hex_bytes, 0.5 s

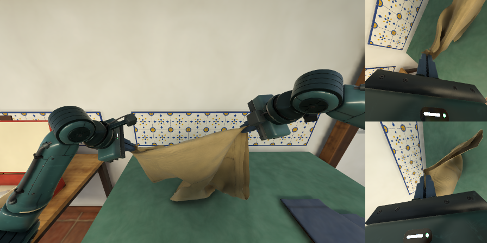R 208 178 376, -14 68 72, 15 73 -67, 3. L -182 249 371, 19 71 68, 27 63 -73, 3. Base. Head 0 22. Camera 1420, 0 38 93, 100 0 0

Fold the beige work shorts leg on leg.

787AB27726FB7618ABFD2779A8F7876787F68DCFFF800800800800800
